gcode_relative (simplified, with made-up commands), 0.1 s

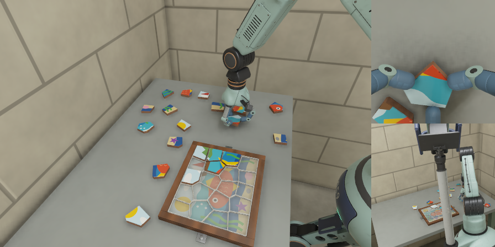R 399 -230 17, -2 0 -100, 99 11 -2, 41, tips 0 -31 133, 24 12 132, -25 14 133. Base. Camera 315 467 580, 29 -71 -64, -94 -33 -5

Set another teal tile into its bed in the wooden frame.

G91 G1 X0.5 Y3.9 Z6.5 A0.0 B0.0 C1.0 S26.4
